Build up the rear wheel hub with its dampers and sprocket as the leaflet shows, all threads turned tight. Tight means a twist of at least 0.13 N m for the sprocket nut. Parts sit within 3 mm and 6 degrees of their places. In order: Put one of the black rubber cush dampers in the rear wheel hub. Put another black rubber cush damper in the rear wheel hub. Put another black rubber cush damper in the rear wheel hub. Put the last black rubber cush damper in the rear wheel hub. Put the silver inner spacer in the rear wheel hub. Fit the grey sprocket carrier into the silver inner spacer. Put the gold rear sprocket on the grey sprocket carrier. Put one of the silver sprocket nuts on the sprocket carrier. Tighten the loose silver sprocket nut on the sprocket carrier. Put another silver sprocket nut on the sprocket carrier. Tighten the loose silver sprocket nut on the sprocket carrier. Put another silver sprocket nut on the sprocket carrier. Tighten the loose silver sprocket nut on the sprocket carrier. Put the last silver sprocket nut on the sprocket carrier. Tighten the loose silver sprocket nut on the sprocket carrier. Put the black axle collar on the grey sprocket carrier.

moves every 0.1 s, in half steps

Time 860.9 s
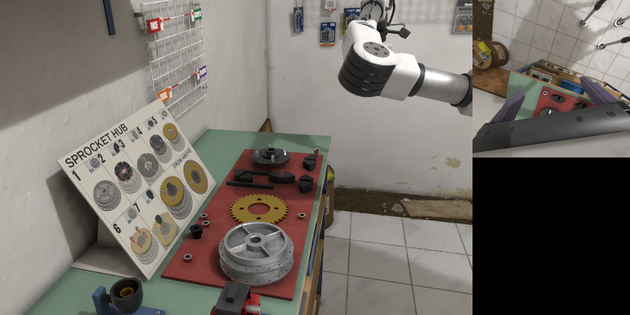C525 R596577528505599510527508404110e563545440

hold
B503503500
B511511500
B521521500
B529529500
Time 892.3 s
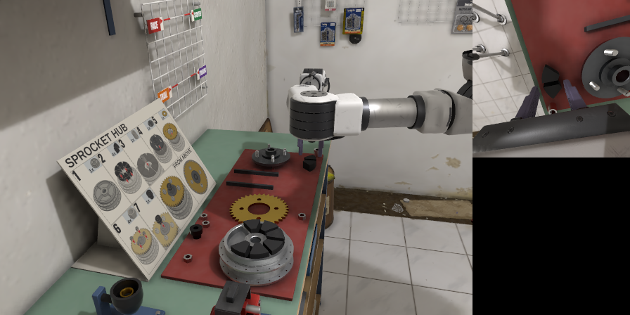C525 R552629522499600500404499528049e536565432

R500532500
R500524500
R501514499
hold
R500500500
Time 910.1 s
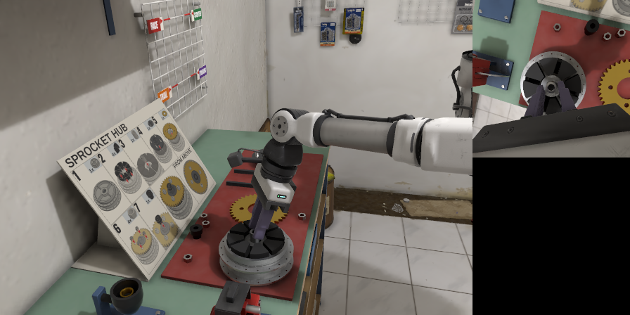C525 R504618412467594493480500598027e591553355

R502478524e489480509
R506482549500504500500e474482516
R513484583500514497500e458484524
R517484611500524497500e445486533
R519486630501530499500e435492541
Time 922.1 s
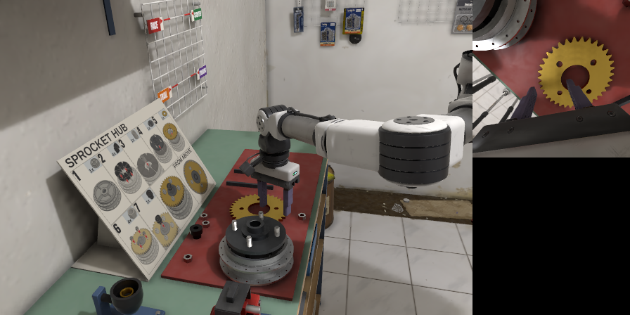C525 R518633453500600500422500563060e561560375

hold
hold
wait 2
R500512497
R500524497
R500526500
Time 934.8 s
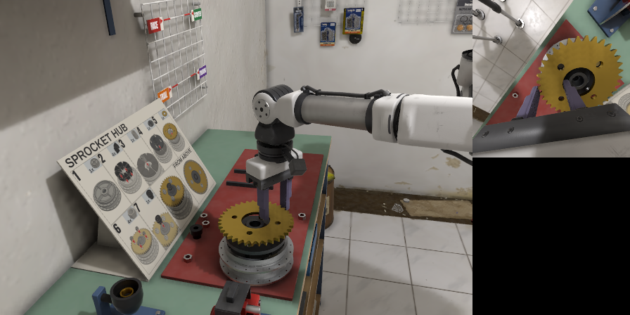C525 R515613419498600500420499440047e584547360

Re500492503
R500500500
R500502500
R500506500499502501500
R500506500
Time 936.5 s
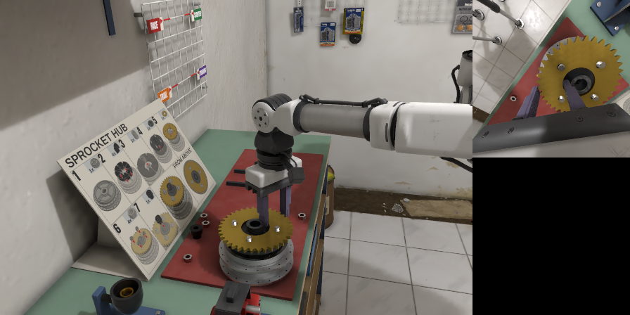C525 R515617419499600500420499441047e583549360

hold
hold
hold
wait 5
R499488499
R500476500500500500481
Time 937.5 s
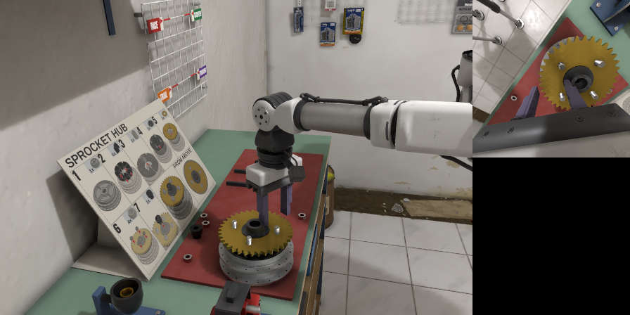C525 R515615420499600500419499441049e583548360

R503468503e504476504
R506468511500498503500
R518478530499492507500
R530494553499482513500
R542514572502472515500
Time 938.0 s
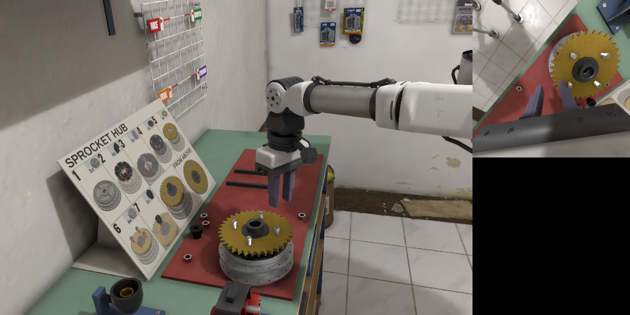C525 R519611427492600499425493434031e584543361

R550532585506462514500e485494510
R554552586507458504500e464498524
R552564582507456493500
R545568566504464484500
R537564548501474482500
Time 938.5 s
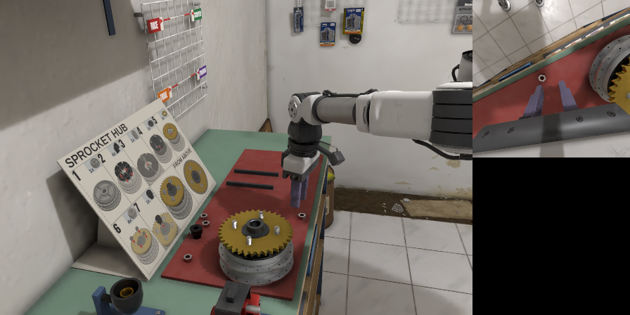C525 R532625447495600500452497412031e574545366

R524550527500484486500
R513534515501492493500
R504516507500496497500
hold
hold
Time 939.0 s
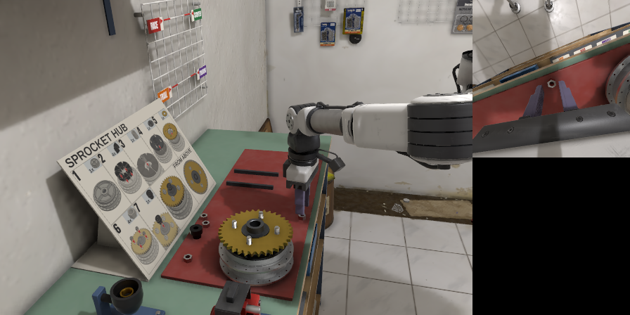C525 R534631450500600499457499410031e569550370

hold
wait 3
R499514499501502501500
R499526499
R500530500500502500500e493508504
R500524500e493506504
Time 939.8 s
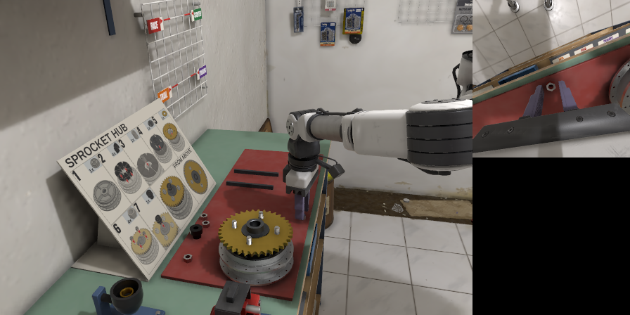C525 R534636450499600500456500410031e568552370

R500514500
hold
hold
R500500500500500500476
hold
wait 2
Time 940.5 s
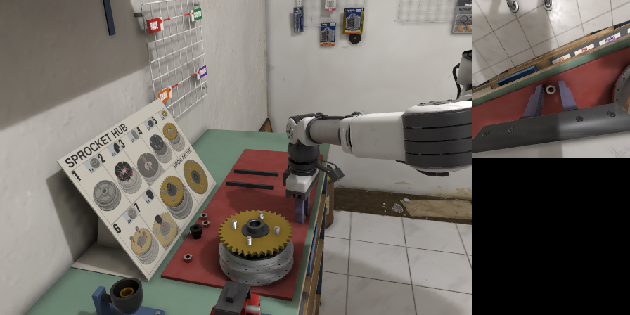C525 R534637450499600500456499410024e568553370

hold
hold
hold
hold
R500486500
R499468499501496501500
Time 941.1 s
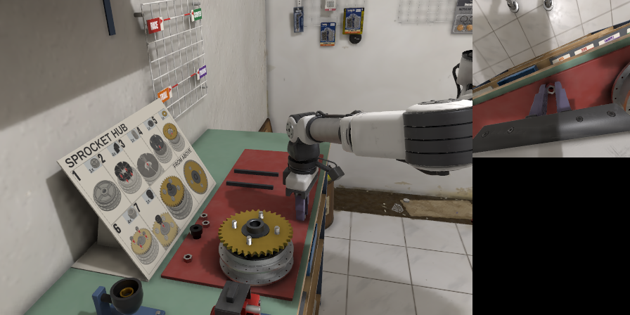C525 R534636450499600500456499410016e568552370

R493450493500474506500
R484440488502448510500e525458491
R478436482506424514500e535456486
R474440478509410514500e538462483
R469446471510404512500e535468486
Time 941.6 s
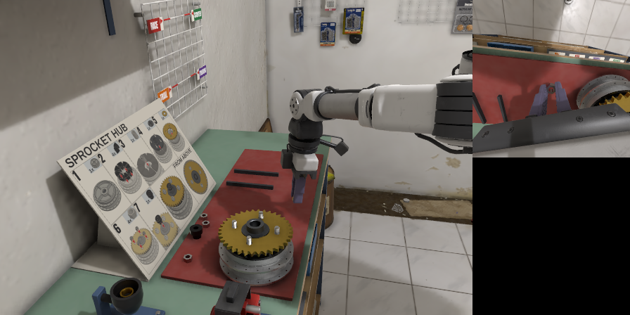C525 R529620446489599501514502401016e575543367

R466452469512404508500e529470492
R466460466512402505500
R466466466513402501500e515510487
R463472463513402498500e509520487
R462476459511402497500
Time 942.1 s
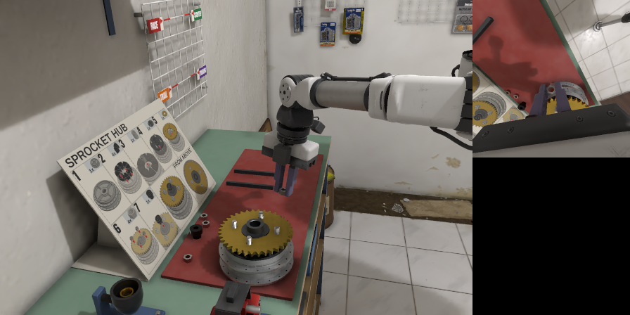C525 R520611437486599500585512448016e581541363

R460480455508402491500
R459486453508404486500e493488507
R457496452507414484500e488492510
R459504453504430487500e485500510
R468512464503452491500e488506508
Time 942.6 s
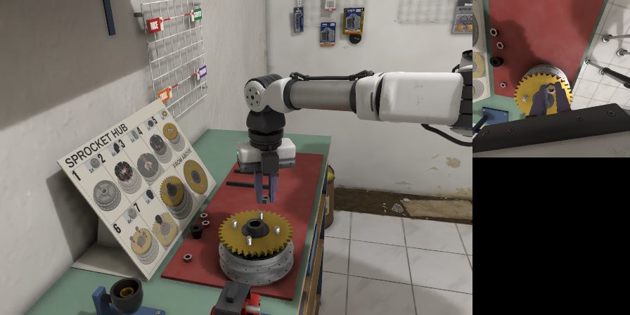C525 R510609425498600500598502521016e579540365

R478514477501472496500
R491510489499488499500
hold
R500500500500500500500
hold
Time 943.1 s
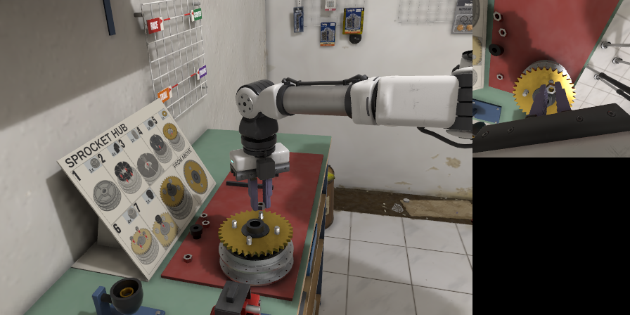C525 R508611422499600500595501530016e578541366

hold
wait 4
R500508500
R499518501
R499524501
R500522500
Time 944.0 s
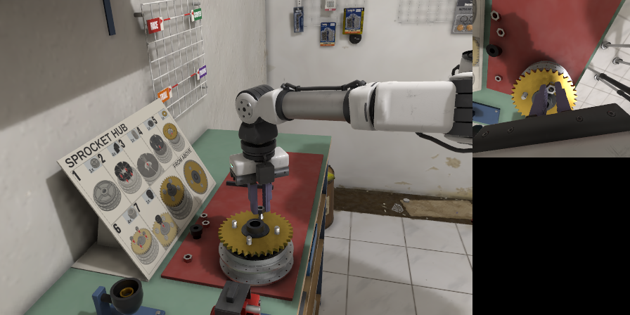C525 R508613422499600500596501530016e577542365

R500514500
R500504500500498500500
hold
hold
R499500501500550500500e499506499
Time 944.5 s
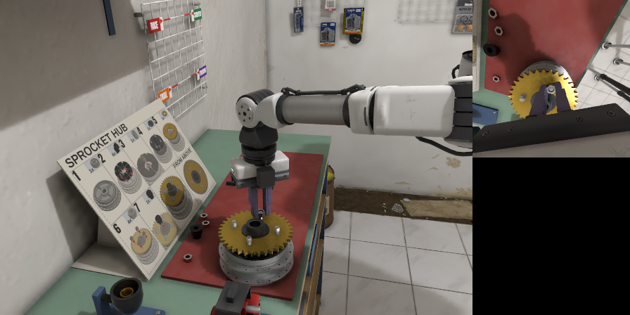C525 R508615422499600500595501530016e577543365

R499500501500598500500
R499500501500620500500e497522494
R500500500500622500500
R500500500500624500500e498520496
R500500500500624500500
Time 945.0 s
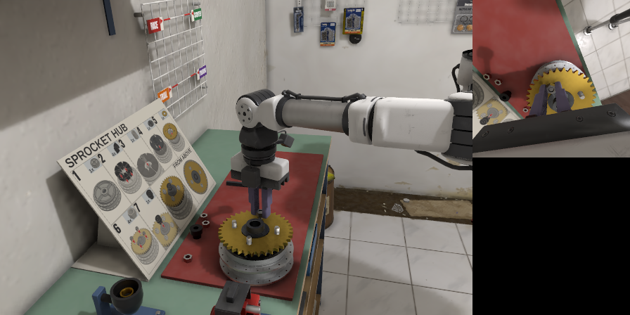C525 R508615422499600500577500437016e577548364

R500500500500622500500e496520499
R500500500500622500500
R500500500500622500500e500514497
R500500500500622500500
R500500500500622500500e499514499
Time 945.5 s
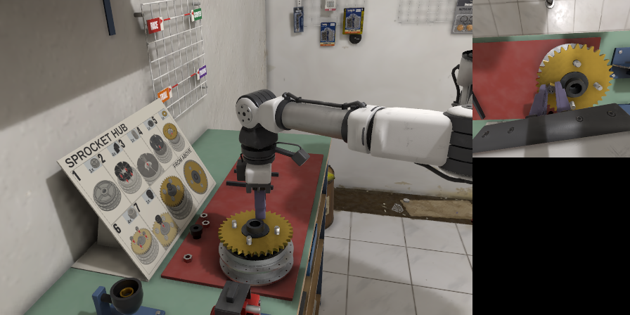C525 R508615422500600500479500402016e577553363

R499500501500622500500
R497500500500622500500e499512499
R497500500500622500500
R497500500500622500500e497512500
R499500501500622500500
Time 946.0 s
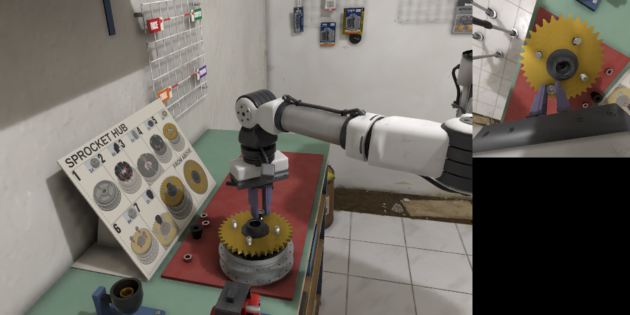C525 R508615422500600499403500474016e576557363

R499500501500622500500e501506499
R499500501500622500500
R497500500500622500500e497510500
R497500500500624500500
R499500501500624500500e501504499
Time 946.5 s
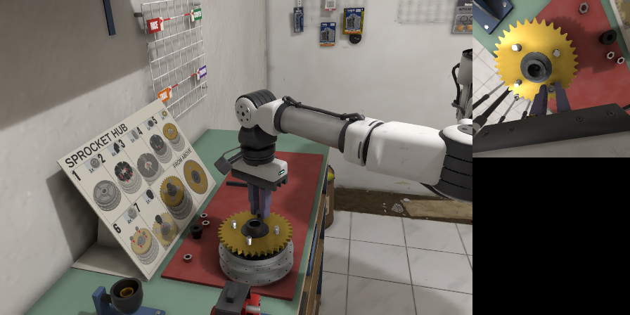C525 R508615422500600499433501574016e576560363

R500500500500622500500
R500500500500622500500e501508499
R500500500500614500510
R500500500500574500508
R500500500500530500500
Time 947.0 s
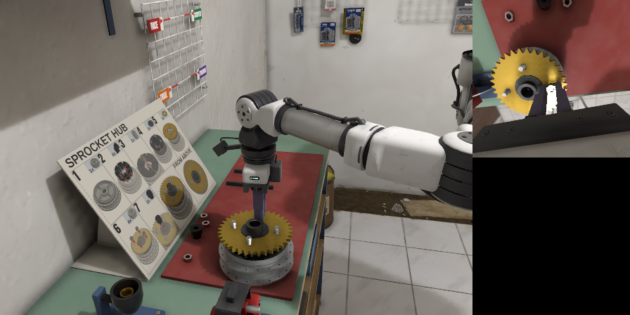C525 R508615422499600499523501597025e576563362

hold
hold
hold
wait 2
R500500500501452499500e499492501
R500500500501402499500
